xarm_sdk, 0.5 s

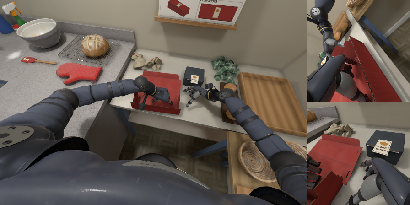R 543 -90 31, -24 62 -75, 97 23 -12, 72, tips 15 -12 123, 16 105 124, 6 43 74, -10 40 66, -21 39 60. L 482 49 18, 23 0 -97, -8 100 -1, 72, tips 15 12 123, 15 -106 124, 6 -44 74, -10 -40 66, -21 -39 59. Base. Camera 116 15 635, 49 12 -86, 23 -97 0
right.set_servo_cartesian([542.9, -89.7, 30.9, -170.6, -40.9, 97.0])
right.set_gripper_position(635)
right.move_thumb(15.2, -12.4, 122.8)
right.move_index(15.7, 105.5, 123.7)
right.move_middle(6.1, 43.3, 73.8)
right.move_ring(-10.0, 40.0, 65.7)
right.move_little(-21.1, 39.2, 59.8)
left.set_servo_cartesian([482.2, 48.7, 18.3, -179.2, 13.2, -175.4])
left.set_gripper_position(634)
left.move_thumb(15.4, 11.9, 123.1)
left.move_index(15.4, -105.7, 123.5)
left.move_middle(6.1, -43.7, 74.5)
left.move_ring(-9.8, -40.5, 66.0)
left.move_little(-21.2, -39.0, 59.5)
base.move(0.0, 0.0, 0.0)

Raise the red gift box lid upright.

right.set_servo_cartesian([552.9, -78.7, 27.4, -170.6, -41.4, 97.0])
right.move_thumb(15.4, -11.7, 123.7)
right.move_index(15.6, 105.6, 124.3)
right.move_middle(6.1, 43.3, 73.7)
right.move_ring(-10.0, 40.0, 65.4)
right.move_little(-20.8, 39.3, 60.0)
left.set_servo_cartesian([479.1, 45.8, 5.5, -179.1, 27.8, -175.3])
left.set_gripper_position(628)
left.move_thumb(15.3, 11.9, 123.4)
left.move_index(15.5, -105.7, 123.5)
left.move_middle(6.1, -43.7, 74.6)
left.move_ring(-9.9, -40.8, 66.1)
left.move_little(-20.6, -39.0, 59.4)
